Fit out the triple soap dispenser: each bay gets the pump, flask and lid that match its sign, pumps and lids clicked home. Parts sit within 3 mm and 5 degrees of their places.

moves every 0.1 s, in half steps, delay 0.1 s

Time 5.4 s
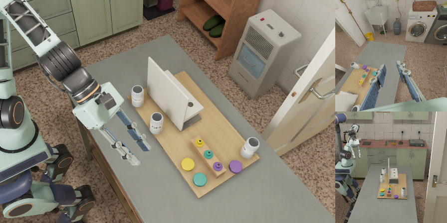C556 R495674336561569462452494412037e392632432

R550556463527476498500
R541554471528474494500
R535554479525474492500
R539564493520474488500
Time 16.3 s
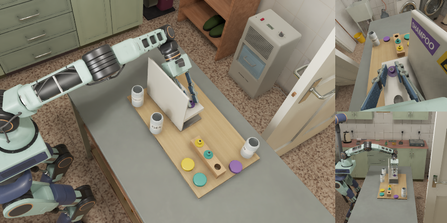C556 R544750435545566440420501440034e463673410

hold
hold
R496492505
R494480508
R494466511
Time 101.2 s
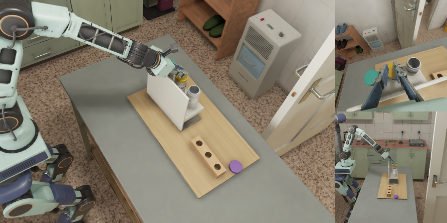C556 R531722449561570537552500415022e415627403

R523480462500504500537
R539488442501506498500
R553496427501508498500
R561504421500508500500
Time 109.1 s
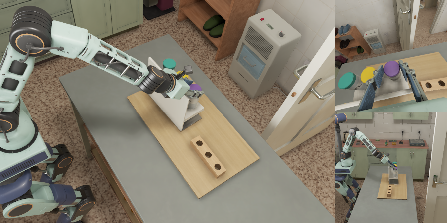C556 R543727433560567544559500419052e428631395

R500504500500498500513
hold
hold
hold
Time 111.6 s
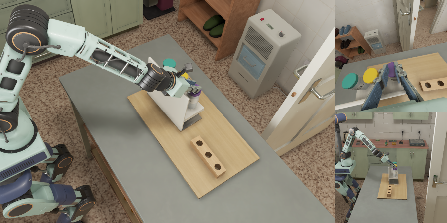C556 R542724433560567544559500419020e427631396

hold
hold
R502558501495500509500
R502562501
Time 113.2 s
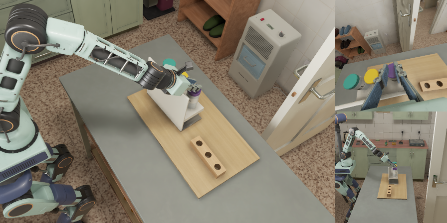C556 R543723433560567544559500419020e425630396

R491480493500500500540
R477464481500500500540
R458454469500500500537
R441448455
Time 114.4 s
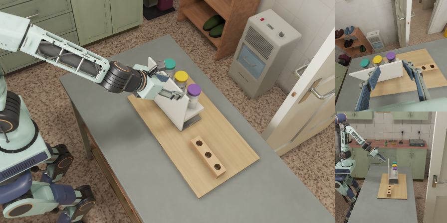C556 R519705415560567544559500419076e397621388

hold
hold
hold
hold
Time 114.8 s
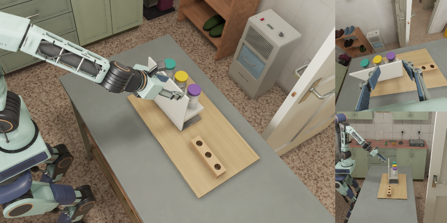C556 R519705415560567544559500419076e398621388

hold
hold
hold
hold
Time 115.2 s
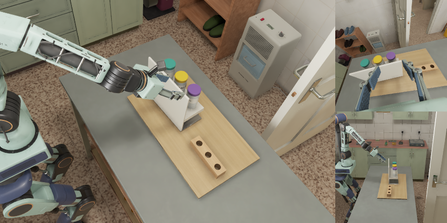C556 R519705415560567544559500419076e398621388

done
